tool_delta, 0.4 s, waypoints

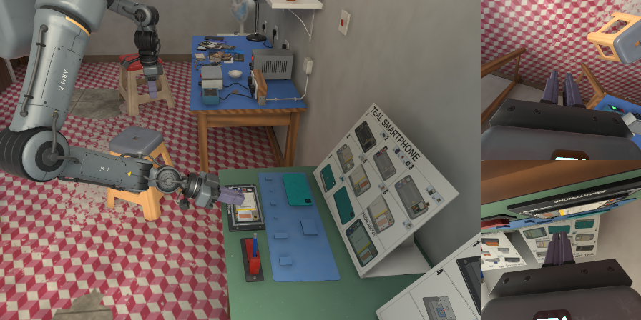R 14 656 735, 91 39 10, -10 0 99, 2. L -325 585 1259, 0 100 -1, -31 1 95, 15. Base. Camera 721, 2 58 82, 100 -3 0

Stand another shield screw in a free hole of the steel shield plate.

R493501512499533500504 L500500500500500500500 B500500500
